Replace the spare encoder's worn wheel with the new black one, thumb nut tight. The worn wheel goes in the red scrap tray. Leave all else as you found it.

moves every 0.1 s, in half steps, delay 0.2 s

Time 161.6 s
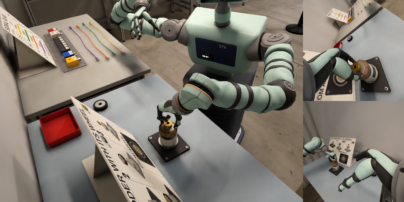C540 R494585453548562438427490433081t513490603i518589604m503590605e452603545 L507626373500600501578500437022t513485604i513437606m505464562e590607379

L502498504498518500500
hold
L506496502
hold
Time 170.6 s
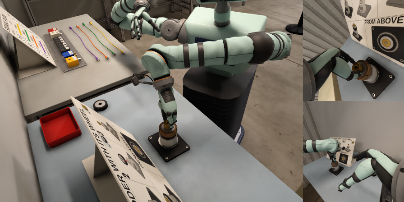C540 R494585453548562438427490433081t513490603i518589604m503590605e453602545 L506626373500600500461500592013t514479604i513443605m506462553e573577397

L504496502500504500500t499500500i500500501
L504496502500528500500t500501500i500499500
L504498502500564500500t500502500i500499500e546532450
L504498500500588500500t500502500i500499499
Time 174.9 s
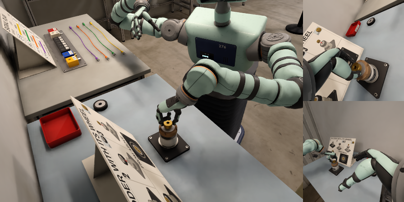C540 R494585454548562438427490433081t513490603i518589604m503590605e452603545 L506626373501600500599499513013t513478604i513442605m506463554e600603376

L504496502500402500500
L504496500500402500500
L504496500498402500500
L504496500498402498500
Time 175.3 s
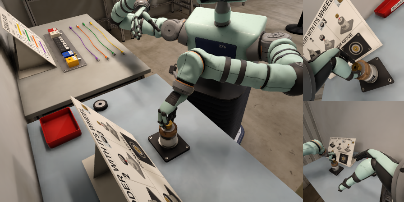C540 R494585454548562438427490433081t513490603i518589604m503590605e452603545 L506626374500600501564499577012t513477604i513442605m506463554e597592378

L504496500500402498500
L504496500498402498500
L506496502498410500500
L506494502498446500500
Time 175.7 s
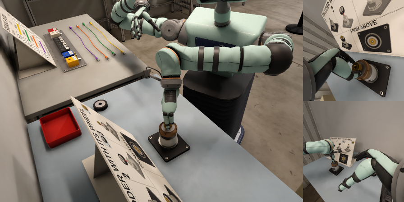C540 R494585454548562438427490433081t513490603i518589604m503590605e452603545 L506626373500600501494499600013t514478604i513442605m506463554e583581388

L504496502498482500500
hold
L506496502
Lt499492498i501509498m500499499
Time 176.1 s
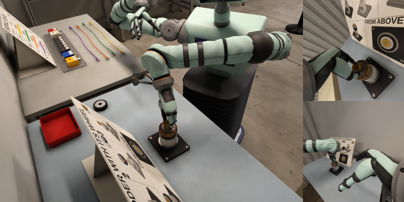C540 R494585454548562438427490433081t513490603i518589604m503590605e452602545 L506626373500600500461500592013t514478604i513443605m506463554e573576397

L504496502500504500500t499497500i500503500m500500499
L504496502500514500500t500501500i500499500m500501500
L504498502502546500500t500501500i500499500m500501501
L504498502502580500500t500502500i500498500
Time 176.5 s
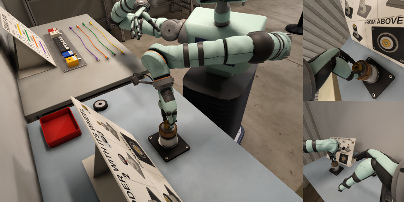C540 R494585454548562438427490433081t513490603i518589604m503590605e452602545 L506626373500600499463501593014t514479604i513442605m506463553e573576397

L504498500500594500500t500503500i500498500
L504496500500596502500
L502496500500596502500
L502496500500596502500t499502500i500499500m500500503
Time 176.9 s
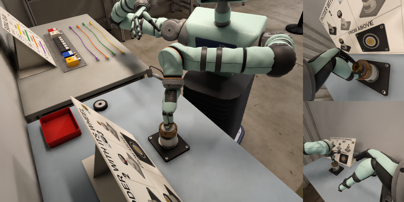C540 R494585454548562438427490433081t513490603i518589604m503590605e452603545 L507626374501600500522500598017t514481604i513439605m506463554e584581387

L504498500502596500500i500499500m500500505
L504498500502596500500i500499500m500500505
L502498500502596502500t499501500i500499500m500500505
L502496500502596502500
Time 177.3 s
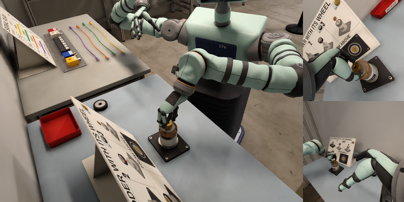C540 R494585454548562438427490433081t513490603i518589604m503590605e452603545 L507626374501600500582499558020t513483604i513438605m506464557e598594378

L502498500502596502500m500500503
L502498500502596502500
L502498500500594500500
L502498502500594500500
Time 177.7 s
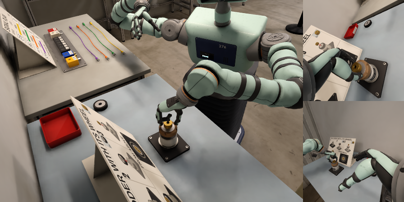C540 R494585454548562438427490433081t513490603i518589604m503590605e452603545 L507626373501600500599500488021t513484604i513437605m506464562e599604376

L502496502500596500500
L502496502500590500500
L502498504500554500500
L502498504498518500500
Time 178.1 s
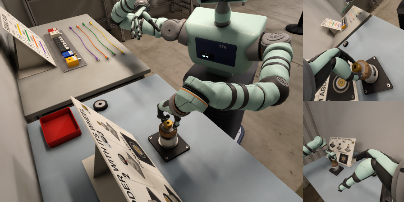C540 R494585453548562438427490433081t513490603i518589604m503590605e452603545 L507626373500600501566501425021t513484604i513437605m506464562e585605382

L506496502
hold
hold
Lt500498500i500503500
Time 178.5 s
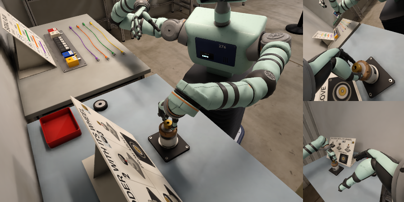C540 R494585454548562438427490433081t513490603i518589604m503590605e452603545 L507626373500600501553501415021t513484604i513437605m506464562e577602386

Lt500496500i500505500
Li500505500
Lt500496500i500505500
Li500501500
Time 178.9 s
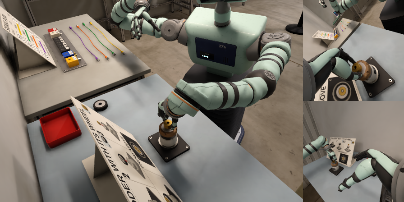C540 R494585454548562438427490433081t513490603i518589604m503590605e452603545 L506626373500600500553500415017t513482604i513440605m506464562e577602386

Lt500497501
Lt500497499i501507498
Lt501491498i502513497m500500498
L504498502500494500500t501487496i502517495m500500497
L504498500500458500500
L504496500500422500500t501486496m500500497
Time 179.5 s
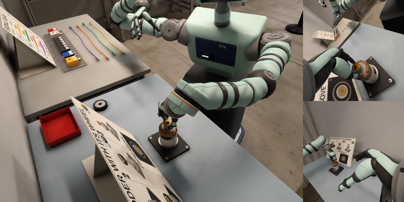C540 R494585454548562438427490433081t513490603i518589604m503590605e452603545 L506626373500600500553500415013t513479604i513443605m506464561e577602386

L506496500500406500500
L506498500500402502500m500500497
L506496500500402502500
L504496500500402502500
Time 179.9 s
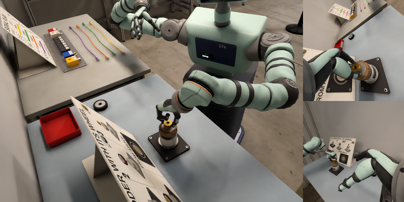C540 R494585454548562438427490433081t513490603i518589604m503590605e452603545 L506626374501600500591499459012t512478604i513443605m506464558e591605379

L504496500500404502500m500500497e520470497
L506496500500404502500
L504496500500402502500
L504496502500402500500
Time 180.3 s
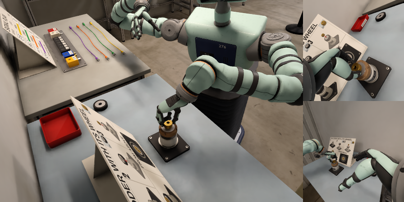C540 R494585454548562438427490433081t513490603i518589604m503590605e452603545 L506626374500600500595499531012t513478604i512443605m506463555e601600376

L504496502498402500500t501488497m500499499
L504496500498402500500
L506494500500402500500
L504494502500402498500
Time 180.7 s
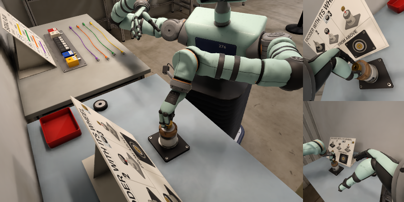C540 R494585454548562438427490433081t513490603i518589604m503590605e452603545 L506626373500600501548500588012t514478604i512443605m506463553e594589380

L504494502498402498500
L504490502498410498500t499487497
L504488502498444500500
L504486502
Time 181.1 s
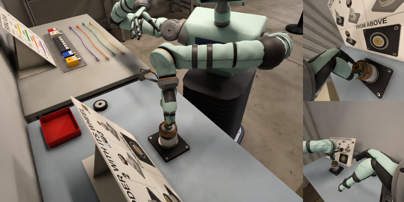C540 R494585454548562438427490433081t513490603i518589604m503590605e452602545 L506626373500600501477499597013t515478604i512443605m506462553e579578392

L506484502
L504482500
L502486500
L502490502
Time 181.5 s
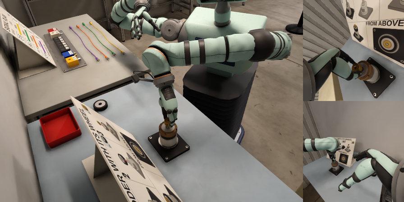C540 R494585454548562438427490433081t513490603i518589604m503590605e452602545 L507623373499600500462500592013t513479604i512444605m506463553e573575398

hold
hold
hold
hold
hold
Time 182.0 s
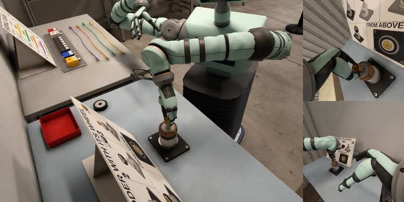C540 R494585454548562438427490433081t513490603i518589604m503590605e452603545 L507622373500600500462500592013t513479604i512444605m506463553e573574398

R506496500500498498500
R514494499500496490500
R526492497499494478500e498502496
R538490496499490466500e496502494
R550484498500486456500e496502492
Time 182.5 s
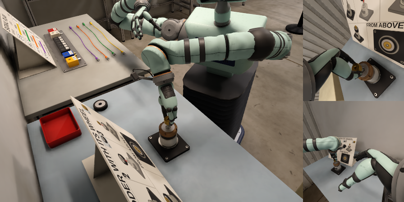C540 R496585453553559439428494431081t513490603i518589604m503590605e452603544 L506622373500600500462500592013t513479604i512444605m506463553e573574398

R558478497501484442500e495502488
R562468499505482430500e493504486
R566456503510480415500e493504484 Lt500486496
R566442507516478403500e493504482
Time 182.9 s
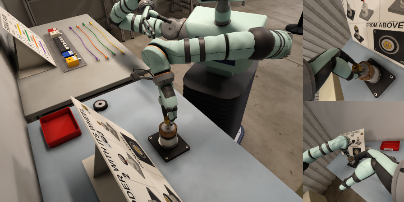C540 R508580453577534446438521424081t513490603i518589604m503590605e452602543 L507622373500600500462500592013t513479604i512444605m506463553e573574398

R558430509523476391500e493504482
R544420510533474380500e493506478
R526412505544472370500e491508472
R504406496554470363500e491506468
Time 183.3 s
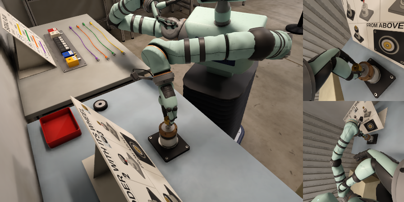C540 R521565455588474461486565425081t513490603i518589604m503590605e451602540 L507622373500600500462500592013t512479604i512444605m506463553e573574398

R481412483564468357500e491506468
R463422470572466353500
R446442454578464350500
R435466441579464348500
